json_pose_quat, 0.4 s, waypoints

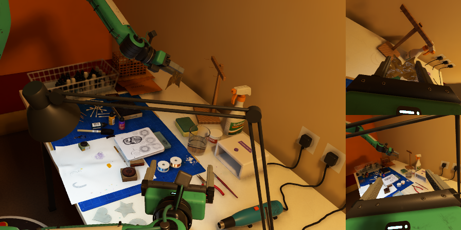R 683 -91 344, -8 99 -7, 99 9 10, 110. L 536 589 235, 76 40 -51, 64 -60 49, 62. Camera 737 -656 845, -13 83 -54, 97 22 11
{"right": {"position": [0.683, -0.091, 0.344], "rotation": [0.478, -0.467, -0.563, -0.486], "gripper": 0.110}, "left": {"position": [0.536, 0.589, 0.235], "rotation": [0.029, 0.742, 0.449, 0.497], "gripper": 0.062}}

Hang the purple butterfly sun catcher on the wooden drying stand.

{"right": {"position": [0.683, -0.092, 0.344]}, "left": {"position": [0.575, 0.639, 0.242], "rotation": [-0.026, 0.773, 0.310, 0.553], "gripper": 0.059}}
